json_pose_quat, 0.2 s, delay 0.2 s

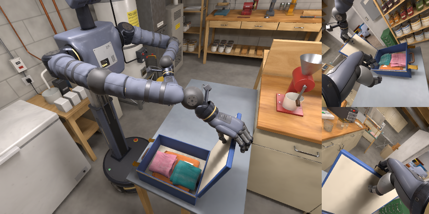R 841 -133 372, 26 3 -97, 96 10 26, 47, tips 15 16 124, 21 78 125, 4 78 125, -13 78 122, -28 80 109. L 473 47 292, 17 -22 -96, -61 74 -28, 35, tips 15 -21 125, 21 -72 125, 4 -72 125, -13 -72 122, -28 -74 109. Base. Camera 856 -552 854, -46 62 -64, 84 53 -9
{"right": {"position": [0.841, -0.133, 0.372], "rotation": [0.087, 0.665, 0.736, 0.097], "gripper": 0.047, "thumb": [0.015, 0.016, 0.124], "index": [0.021, 0.078, 0.125], "middle": [0.004, 0.078, 0.125], "ring": [-0.013, 0.078, 0.122], "little": [-0.028, 0.080, 0.109]}, "left": {"position": [0.473, 0.047, 0.292], "rotation": [0.045, -0.333, 0.932, -0.132], "gripper": 0.035, "thumb": [0.015, -0.021, 0.125], "index": [0.021, -0.072, 0.125], "middle": [0.004, -0.072, 0.125], "ring": [-0.013, -0.072, 0.122], "little": [-0.028, -0.074, 0.109]}, "base": [0.000, 0.000, 0.000]}

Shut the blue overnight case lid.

{"right": {"position": [0.827, -0.135, 0.378], "rotation": [0.098, 0.664, 0.734, 0.105], "gripper": 0.033, "thumb": [0.015, 0.023, 0.124], "index": [0.021, 0.071, 0.125], "middle": [0.004, 0.071, 0.125], "ring": [-0.013, 0.068, 0.122], "little": [-0.028, 0.071, 0.109]}, "left": {"position": [0.473, 0.046, 0.292], "gripper": 0.036, "thumb": [0.015, -0.022, 0.125], "index": [0.021, -0.071, 0.125], "ring": [-0.013, -0.071, 0.122]}}
